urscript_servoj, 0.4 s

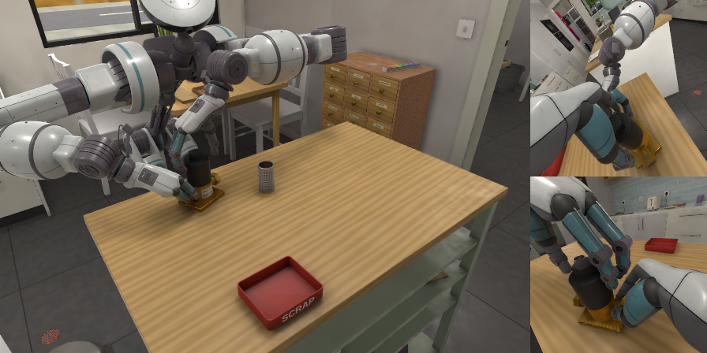R joints -9 84 40 127 107 -41 26, 568 -296 896, -13 63 -76, 98 20 -1, 5, tips 21 42 153, 23 79 155, 9 55 78. L joints 136 17 -88 109 98 -55 6, 559 -245 987, 1 0 -100, -4 100 0, 97, tips 22 1 153, 29 -117 155, 5 -117 154. Torso joints 292. Camera 1337 -715 1463, -63 58 -52, 69 72 -3
servoj([-0.1525, 1.4723, 0.7050, 2.2240, 1.8663, -0.7130, 0.4477]) # right
rq_move(244) # right
set_thumb([0.021, 0.042, 0.153]) # right
set_index([0.023, 0.079, 0.155]) # right
set_middle([0.009, 0.055, 0.078]) # right
servoj([2.3822, 0.2894, -1.5305, 1.8954, 1.7029, -0.9586, 0.0968]) # left
rq_move(47) # left
set_thumb([0.022, 0.001, 0.153]) # left
set_index([0.029, -0.117, 0.155]) # left
set_middle([0.005, -0.117, 0.154]) # left
set_torso([0.292])

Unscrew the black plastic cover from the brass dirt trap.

servoj([-0.1512, 1.4714, 0.7075, 2.2242, 1.8678, -0.7162, 0.4479]) # right
rq_move(255) # right
set_thumb([0.027, 0.076, 0.138]) # right
set_index([0.030, 0.043, 0.139]) # right
servoj([2.2446, 0.1962, -1.4006, 1.6774, 2.0503, -1.2341, -0.7033]) # left
rq_move(46) # left
set_torso([0.291])
